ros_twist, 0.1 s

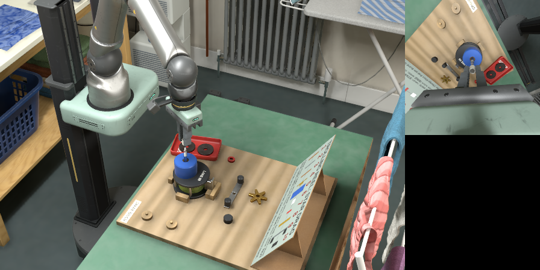R 463 -257 197, 0 0 -100, -86 52 0, 14. Camera 992 -1269 1190, -32 69 -65, 91 42 -1

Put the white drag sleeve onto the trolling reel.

twist: {linear: {x: 0.002, y: -0.004, z: -0.045}, angular: {x: 0.00, y: 0.00, z: 0.00}}
gripper: {position: 0.011}
